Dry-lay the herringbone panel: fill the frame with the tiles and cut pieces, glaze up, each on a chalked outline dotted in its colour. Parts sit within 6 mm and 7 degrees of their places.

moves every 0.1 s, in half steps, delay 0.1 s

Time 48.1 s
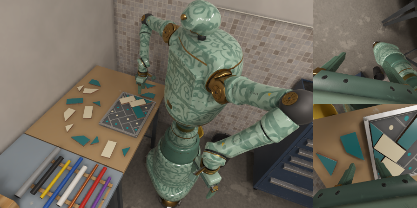C545 R494738525499600492469492405059e497640587 L560705345500600501461499592110e599588343

R537500588507494498500
R535502581507496498500
R530508570506496497500
R522516552506496497500
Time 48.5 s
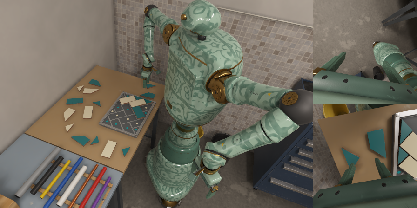C545 R502739542500600497472497404059e501627590 L561705345500600501461499592110e599588343

R515522534
R507516515
R503506506
hold
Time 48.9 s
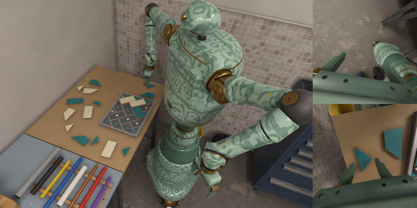C545 R505742550501600499474499403059e502626591 L560705345500600501461499592110e599588343

hold
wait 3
R500514497
R499528496
R499530499500502500500
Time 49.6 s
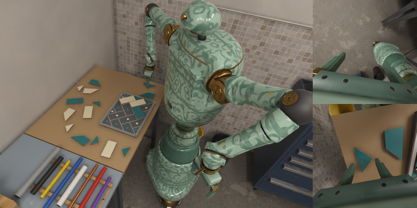C545 R505743550501600499474499403059e502627590 L561705345500600501461499592110e599588343

R500524500
R500516500
R500510500500500500480
R500504500
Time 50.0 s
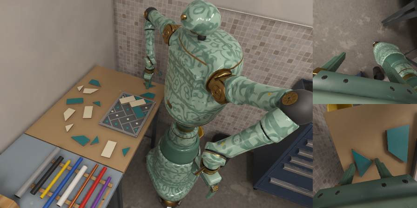C545 R505749549501600499473499404059e501633590 L560705345500600501461499592110e599588343

hold
hold
hold
hold
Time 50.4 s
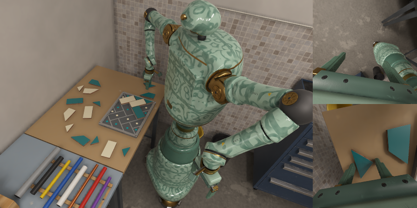C545 R505749549501600499473499404059e501633590 L560705345500600501461499592110e599588343

hold
hold
R500496500
R500484500
R497470497
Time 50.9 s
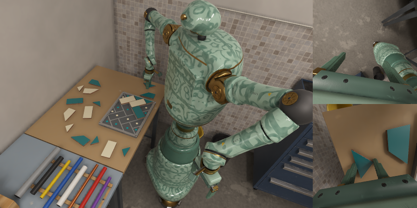C545 R505749549501600499473499404048e501633590 L560705345500600501461499592110e599588343

R488458480500504500500
R475456459500510500500
R459464436500518500500
R446478415500522500500
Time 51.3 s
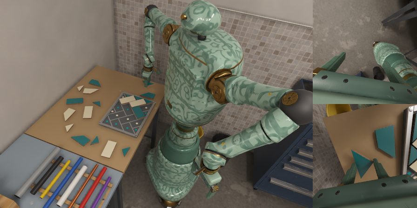C545 R501740544501600499468500405048e501628590 L561704345500600500461499592110e599588343

R437490401500526500500
R432496392500528500500
R430498391499528501500
R430500391499528501500e449588440
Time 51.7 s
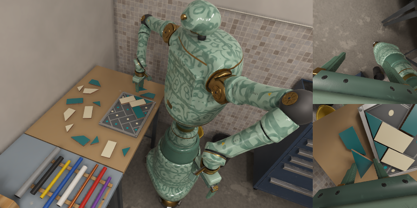C545 R488738523502600499451500413048e496642586 L560704345500600500461499592110e599588343

R430500391500530500500
R430498391500528500500
R430498391500528500500
R429498392499528501500
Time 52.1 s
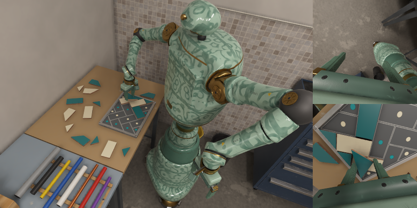C545 R473739501502600499435501424048e485660572 L560705345500600500461499592110e599588343

R432500392499528501500
R432500392500528503500
R429498392500530503500
R430498394499528501500
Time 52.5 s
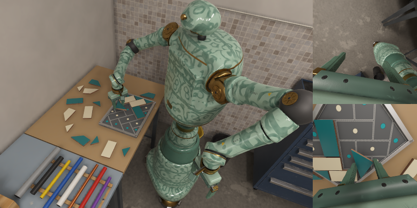C545 R458739478502600499420501439048e475670552 L560704345500600500461499592110e599588343

R437498404499526501500
R446500418499522501500
R459510441499516501500
R474520464499510501500
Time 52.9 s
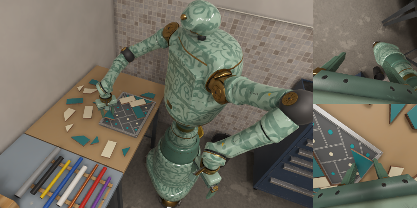C545 R445739459502600499411501454048e468672530 L560705345500600500461499592110e599588343

R487516485
R496508496
hold
hold
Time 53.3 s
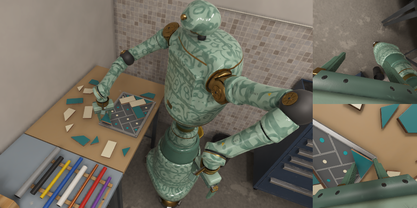C545 R443741456501600499410501457048e468673523 L560705345500600501461499592110e599588343

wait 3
R501506504501502501500
R503514506
R501522504
R500522503
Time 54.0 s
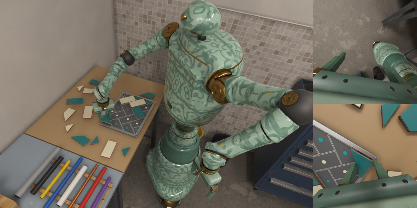C545 R443743456501600499409500458048e469674523 L560705345500600501461499592110e599588343

R501516501
R500508500500498500510
R500502500500500500506
R500498500
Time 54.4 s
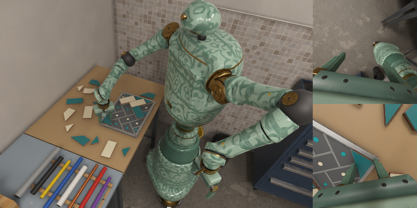C545 R443746457501600499410500457059e470675523 L560705345500600501461499592110e599588343

R501484501
R499470504500502500505
R488462519500514500500
R477464539500532500500
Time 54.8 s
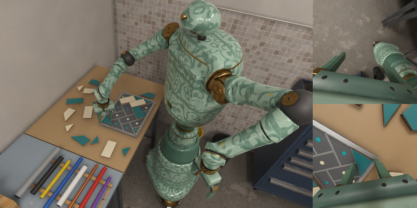C545 R443743457501600499409500458060e469674524 L560705345500600501461499592110e599588343

R462476563500552500500
R452492581500566500500
R445500594500576500500
R441498601500584500500
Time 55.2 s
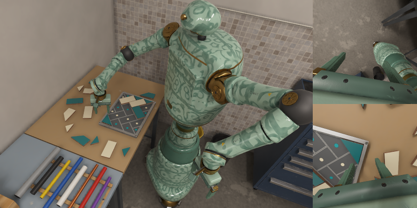C545 R436739468500600499400500490059e468671533 L560705345500600501461499592110e599588343

R440498603500586500500
R438498604501586501500
R438498604500584500500
R438498604500586500500
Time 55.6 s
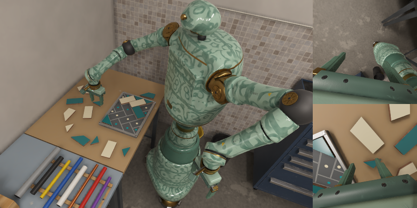C545 R423739490500600500413501550059e469667544 L560705345500600501461499592110e599588343

R440498603500586500500
R440498600500584500500
R444502593500576500500
R453508580501566501500
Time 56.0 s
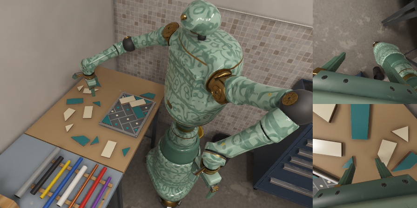C545 R411739512501600499459501591059e469664549 L560705345500600501461499592110e599588343

R466514559501548501500
R478520537501532501500
R489516517
hold
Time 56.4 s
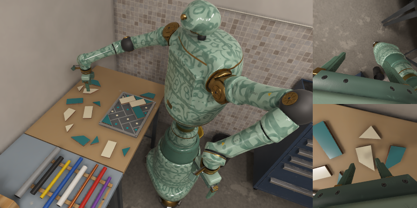C545 R403742525501600499495501600059e468664546 L560705345500600501461499592110e599588343

R500500500499500501500
hold
R500500500500500500500
hold
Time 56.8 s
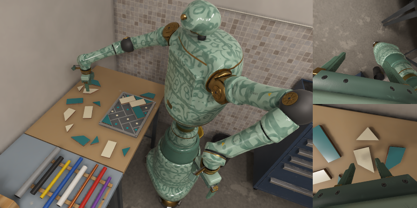C545 R402743526501600499497501600059e468664546 L560705345500600501461499592110e599588343

hold
R501498501
hold
hold
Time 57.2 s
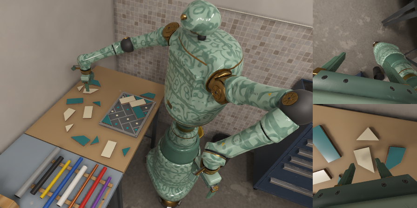C545 R402743525501600499497501600059e468664545 L560705345500600501461499592110e599588343

R497514497
R496528496501498501500
R496532496
R497524500
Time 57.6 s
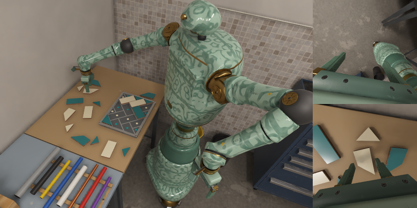C545 R402746525501600499497501600059e467665543 L560705345500600501461499592110e599588343

R500516500
R500508500
hold
R500500500
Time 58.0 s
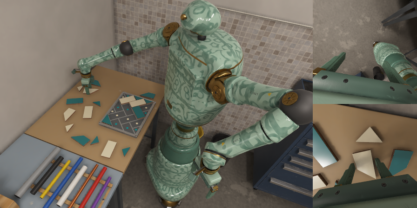C545 R402750525500600500496500600059e467666539 L560705345500600501461499592110e599588343

hold
R501500501500500500480
R500500500
hold
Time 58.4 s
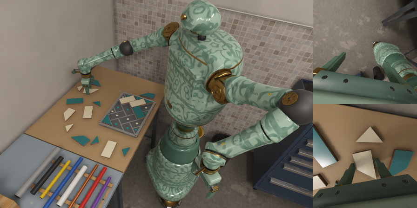C545 R402750525500600500496500600049e467666539 L560705345500600501461499592110e599588343

hold
R500492500
R500476500
R510462498
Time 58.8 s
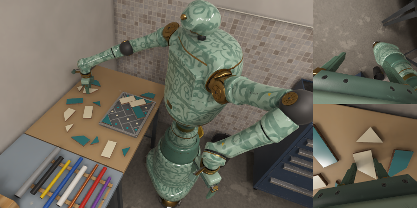C545 R401749525500600500496500600049e467666539 L560705345500600501461499592110e599588343

R528454491500498500500
R552460484500494500500
R573472476499490499500
R590486473499490499500e532484570
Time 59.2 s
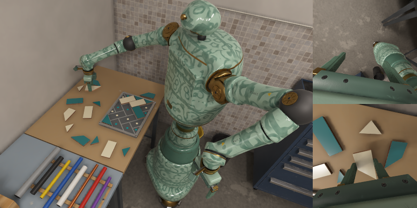C545 R409740522499600500494500600049e470664551 L560705345500600501461499592110e599588343

R600494469499488499500
R604500467500488497500
R605502466500488497500
R605502466499488499500
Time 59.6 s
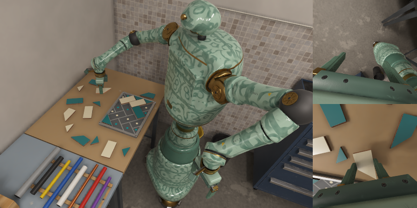C545 R429739516500600500485500599049e477661564 L560705345500600501461499592110e599588343

R605502466499486499500
R605502466500486497500
R604500464501488499500
R604502464500488500500
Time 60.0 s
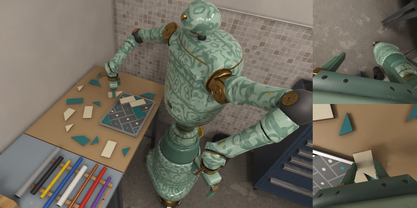C545 R451739509500600500476500597049e482660569 L560705345500600501461499592110e599588343

R604502464500488500500
R604502467499488499500
R605500466500488497500
R605500466501488499500
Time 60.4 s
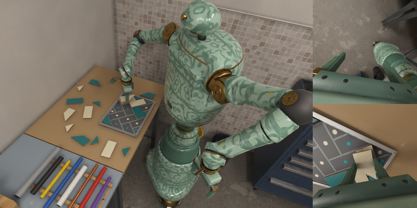C545 R472739501500600499468500595049e485663570 L560705345500600501461499592110e599588343

R604502467500486500500
R597502469500488500500
R589500472500490500500
R570506476500492500500
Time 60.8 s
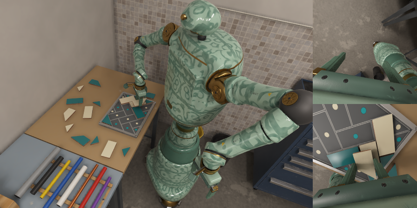C545 R493739494500600500460500592049e487670566 L561705345500600501461499592110e599588343

R549516484499494499500
R530518492500496497500
R513510498
hold
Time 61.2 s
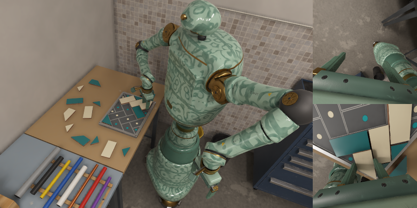C545 R502742491501600500457501590049e489677563 L560705345500600501461499592110e599588343

R500500500
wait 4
R503498503509500506500
R504498504514500508500
R503506503511500505500
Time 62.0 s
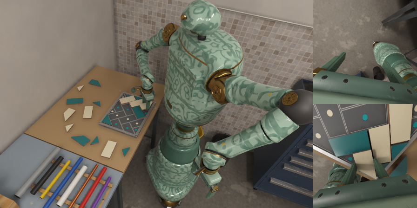C545 R502742491500600502457498590049e489678561 L560704345500600500461499592110e599588343

R501516501
R501516501
R501508501500500500510
R500502500500500500506
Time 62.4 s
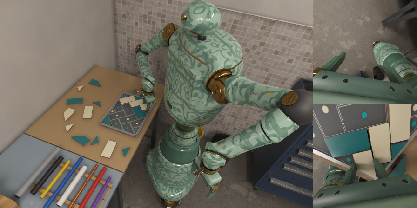C545 R503745492497600507457493590049e490680559 L560705345500600501461499592110e599588343

hold
hold
R500496500
R500484500
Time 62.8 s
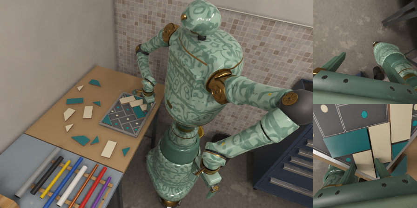C545 R503745492497600507457493590055e490681559 L560705345500600501461499592110e599588343

R500470503500502500504
R499466516499510501500
R498472534497522500500
R500484558496536499500
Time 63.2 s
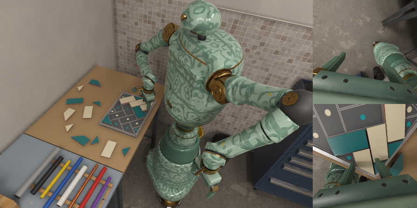C545 R503740493497600506460493591059e489679560 L560705345500600501461499592110e599588343

R501494576494546497500
R507498588493552499500
R512500592494556500500
R518504585494552500500
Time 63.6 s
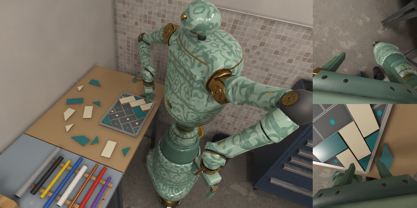C545 R503738507500600503489497599059e494666575 L560705345500600501461499592110e599588343

R521508576494546500500
R518516556494534500500
R513522538497522500500
R507516518500510500500
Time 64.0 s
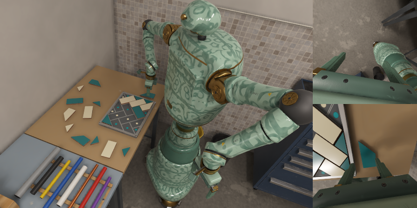C545 R507740522501600499523501597059e499649586 L561705345500600501461499592110e599588343

R502506507500504500500
R501500501
hold
hold
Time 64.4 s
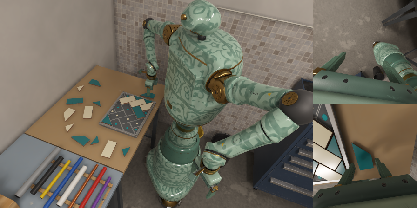C545 R508742525501600499527501596059e499648587 L560705345500600501461499592110e599588343

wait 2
R499514499
R500528497
R501530499
R500522500
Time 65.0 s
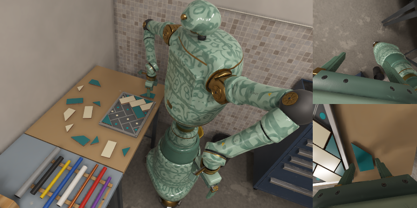C545 R508745525501600499527501596059e500651586 L560705345500600501461499592110e599588343

R500516500
R500510500500500500480
hold
hold
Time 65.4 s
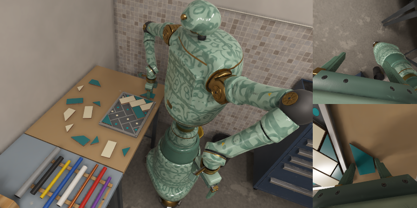C545 R508749524501600499527501596049e500653585 L560705345500600501461499592110e599588343

hold
R500498500
R500484500
R500468497500498500500
R493458482500484500500
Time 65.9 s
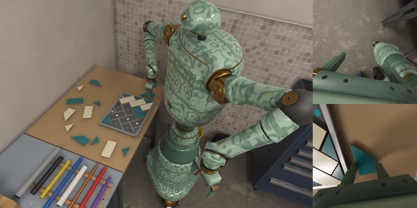C545 R508747525501600499527501596049e500653585 L560705345500600501461499592110e599588343

R485456461500468500500
R476464438500450500500
R472478420501434499500e468562455
R464490407501422499500e459578436
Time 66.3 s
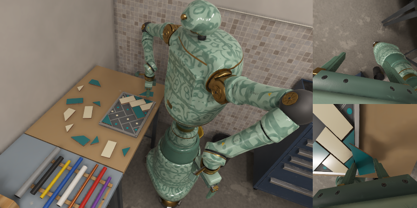C545 R504739515501600499500501600049e498654584 L561704345500600500461499592110e599588343

R460496400501418501500e455578423
R460498397500416500500e453570413
R460498397500416500500e452556409
R461500399499416501500e453542405
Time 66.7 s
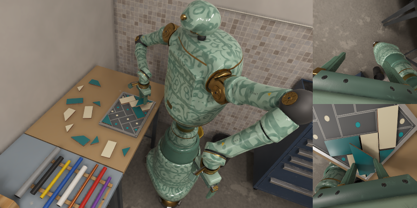C545 R496738495501600500443501582049e488670568 L560705345500600500461499592110e599588343

R460498397499416501500e456532405
R460498397499414501500
R460498397500414500500
R461498399500414500500
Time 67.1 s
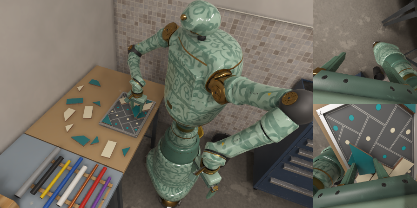C545 R487738474500600499406500534049e478677548 L560705345500600500461499592110e599588343

R461498402497416500500
R466498409497422500500
R470500421497432500500
R478510442499452501500
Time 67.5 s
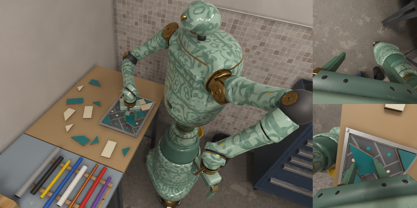C545 R480738454501600499403501477049e472678529 L560705345500600500461499592110e599588343

R484518462499468501500
R493514485500484500500
R497506497
hold
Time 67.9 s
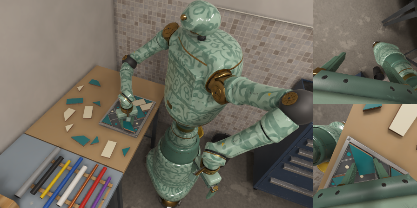C545 R477741447501600499410500457049e472679520 L560705345500600501461499592110e599588343

R501500501
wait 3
R500506503500498500500
R501514504
R501520504
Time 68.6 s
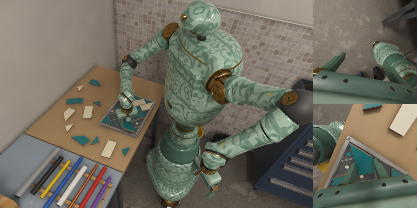C545 R477741447501600499410500457049e472679520 L560705345500600501461499592110e599588343

R501522501
R500516500
R501508501500500500510
R501502501500500500506
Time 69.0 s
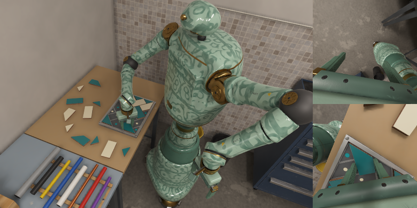C545 R477746447501600499410500457049e474681520 L560705345500600501461499592110e599588343

R500498500
R500484500
R499470501500498500488
R486462514500494500500
